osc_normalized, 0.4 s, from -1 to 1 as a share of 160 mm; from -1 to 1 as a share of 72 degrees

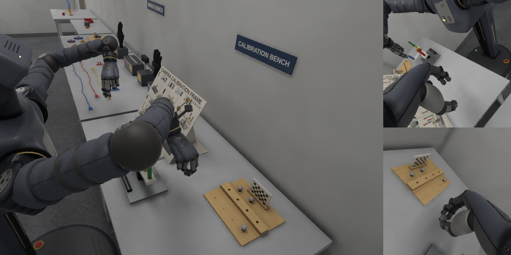R 501 -237 120, 0 0 -100, 30 -96 1, 8, tips 15 34 124, 24 59 126, 6 56 125, -10 43 56, -22 42 51. L 385 328 171, 0 0 -100, 35 94 0, 46, tips 15 -16 125, 24 -77 125, 6 -77 125, -10 -41 66, -21 -39 60. Base. Camera 191 -737 683, 44 70 -55, 87 -49 8

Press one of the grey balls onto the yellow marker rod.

[-0.418, 0.243, 0.205, 0.004, 0.004, 0.217, 1.00, 0.000, 0.000, 0.000, 0.000, 0.000, 0.000, 0.000, 0.000, 0.000, 0.000, 0.000, 0.000, 0.000, 0.000, 0.000, 0.000, 0.000, 0.000, 0.000, 0.000, 0.000, 0.04, 0.000, 0.000, 0.000, 0.000, 0.000, 0.000, 0.000, 0.000, 0.000, 0.000, 0.000, 0.000, 0.000, 0.000, 0.000, 0.000, 0.000, 0.000]
